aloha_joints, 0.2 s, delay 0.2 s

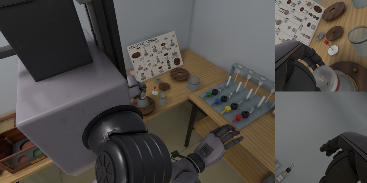R joints -35 12 138 146 8 -149, 399 -185 339, 87 -8 -49, 50 20 84, 96, tips 15 -12 123, 26 105 124, 5 106 125, -16 106 122, -40 102 103. L joints -20 13 111 -16 -65 50, 353 393 129, -1 0 -100, -77 -64 1, 58, tips 15 -11 124, 24 -84 125, 5 -84 125, -12 -43 56, -28 -39 51. Torso joints 548. Base. Camera 17 -338 925, 28 67 -69, 88 -47 -10
[-0.353, 0.224, 1.932, -0.274, -1.134, 0.880, 0.60, 0.015, -0.011, 0.124, 0.024, -0.084, 0.125, 0.005, -0.084, 0.125, -0.012, -0.043, 0.056, -0.028, -0.039, 0.051, -0.610, 0.210, 2.410, 2.540, 0.142, -2.596, 1.00, 0.015, -0.012, 0.123, 0.026, 0.105, 0.124, 0.005, 0.106, 0.125, -0.016, 0.106, 0.122, -0.040, 0.102, 0.103, 0.548, 0.000, 0.000, 0.000]

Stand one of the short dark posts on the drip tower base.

[-0.357, 0.237, 1.962, -0.263, -1.160, 0.878, 0.70, 0.015, -0.005, 0.124, 0.025, -0.088, 0.125, 0.005, -0.087, 0.125, -0.012, -0.040, 0.065, -0.027, -0.037, 0.059, -0.610, 0.208, 2.409, 2.542, 0.141, -2.600, 1.00, 0.015, -0.012, 0.123, 0.026, 0.105, 0.124, 0.005, 0.106, 0.125, -0.016, 0.106, 0.122, -0.040, 0.102, 0.103, 0.548, 0.000, 0.000, 0.000]
